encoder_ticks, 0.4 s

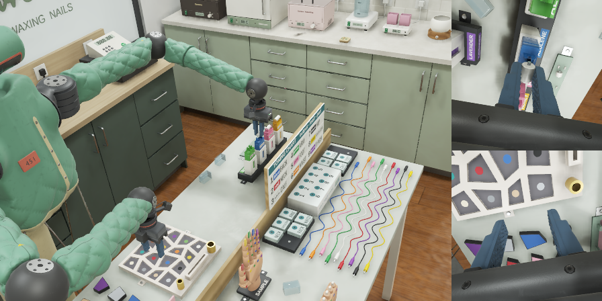R joints 94 31 -115 129 -104 70 23, 513 -21 149, 0 0 -100, 98 -21 0, 50. L joints 82 81 -96 97 87 -76 -87, 673 680 174, 0 0 -100, -97 22 0, 15. Torso joints 827. Base. Camera 1163 -902 1246, -31 76 -57, 94 32 -9
3113,2397,734,3521,870,2845,2307,50,2985,2974,957,3149,3037,1179,1056,15,827,0,0,2048

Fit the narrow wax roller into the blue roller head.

3113,2397,734,3521,870,2845,2307,50,2981,2973,956,3147,3036,1184,1056,9,827,0,0,2048
